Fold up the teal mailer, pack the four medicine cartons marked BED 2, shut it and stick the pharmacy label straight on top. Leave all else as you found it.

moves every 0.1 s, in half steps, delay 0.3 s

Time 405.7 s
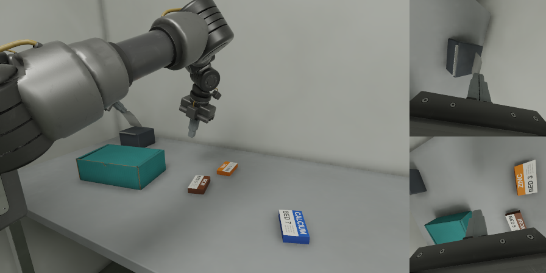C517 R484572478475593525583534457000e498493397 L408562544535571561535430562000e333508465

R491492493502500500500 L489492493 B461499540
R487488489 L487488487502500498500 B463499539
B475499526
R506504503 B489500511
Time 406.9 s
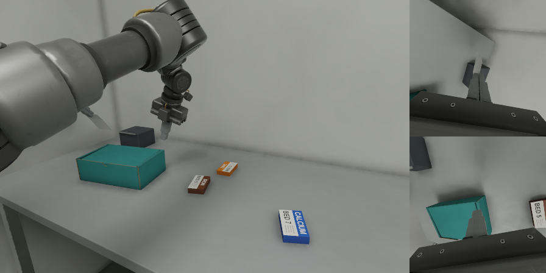C517 R460572474471593522588535467000e485493396 L376561529528571565527429565000e312508443

hold
L526494457
L557496422500498500500
L570498409
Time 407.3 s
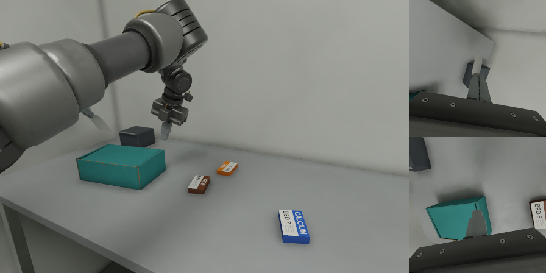C517 R460573474471593522588535467000e485493396 L377562530528571565527430566000e312508443

L572496407
L570496407500498500500
L568496407e552488493
L568496409e555484489
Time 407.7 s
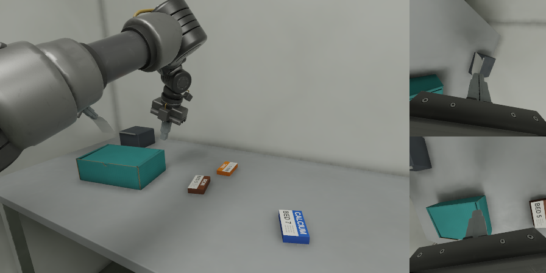C517 R460572474471593522588535467000e484493396 L388561514527571565527429566000e313507443

L570496409500498500500
L570496409
L570496407e582466472
L568496407e587442460
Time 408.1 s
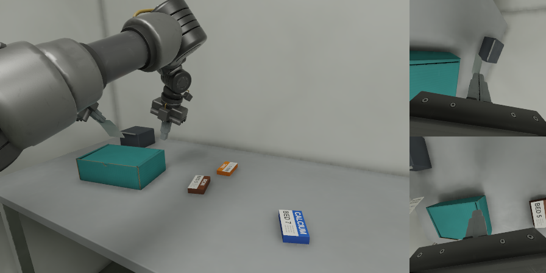C517 R460572474471593522588535467000e484493396 L403560495527571566526429566000e323505441

L563496416500498502500e584440452
L537498448e555466467
L512500483e519486486
L498502500
